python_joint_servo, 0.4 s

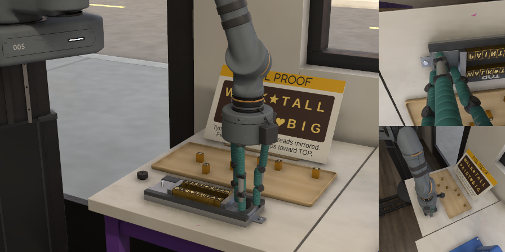R joints -23 -12 71 90 -6 22 59, 527 289 41, 0 0 -100, -49 -87 0, 31. Torso joints 868. Camera 1333 -431 587, -77 55 -34, 58 81 -1
arm.servo_j([-0.405, -0.208, 1.241, 1.564, -0.102, 0.385, 1.030])
arm.gripper.move(0.031)
torso.move(0.868)

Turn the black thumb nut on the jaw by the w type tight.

arm.servo_j([-0.303, -0.348, 1.248, 1.540, -0.101, 0.404, 0.137])
